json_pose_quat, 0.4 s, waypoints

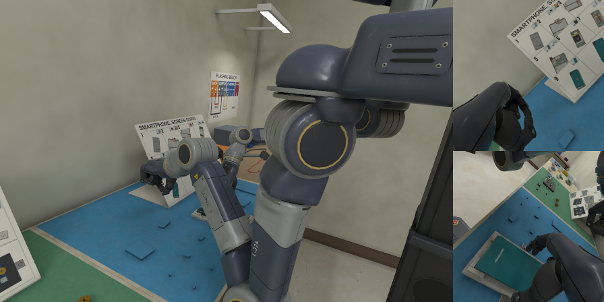R 398 9 44, 0 -1 -100, -26 96 0, 79, tips 15 0 124, 24 93 125, 6 94 125, -10 40 63, -22 40 57. L 482 199 122, 32 -1 -95, -95 0 -32, 0, tips 18 -39 106, 19 -51 108, 6 -44 68, -10 -41 61, -21 -40 55. Base. Camera -62 542 434, 64 -72 -28, -73 -68 8
{"right": {"position": [0.398, 0.009, 0.044], "rotation": [0.001, 0.133, -0.991, 0.002], "gripper": 0.079, "thumb": [0.015, 0.000, 0.124], "index": [0.024, 0.093, 0.125], "middle": [0.006, 0.094, 0.125], "ring": [-0.010, 0.040, 0.063], "little": [-0.022, 0.040, 0.057]}, "left": {"position": [0.482, 0.199, 0.122], "rotation": [0.114, -0.697, 0.698, -0.119], "gripper": 0.000, "thumb": [0.018, -0.039, 0.106], "index": [0.019, -0.051, 0.108], "middle": [0.006, -0.044, 0.068], "ring": [-0.010, -0.041, 0.061], "little": [-0.021, -0.040, 0.055]}, "base": [0.000, 0.000, 0.000]}

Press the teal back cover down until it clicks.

{"right": {"position": [0.399, 0.006, 0.052], "rotation": [0.002, 0.132, -0.991, 0.002], "gripper": 0.080, "thumb": [0.015, -0.001, 0.124], "ring": [-0.010, 0.040, 0.066], "little": [-0.022, 0.039, 0.059]}, "left": {"rotation": [0.114, -0.697, 0.698, -0.118], "thumb": [0.017, -0.041, 0.105], "index": [0.019, -0.049, 0.106], "ring": [-0.010, -0.041, 0.060], "little": [-0.021, -0.040, 0.054]}}
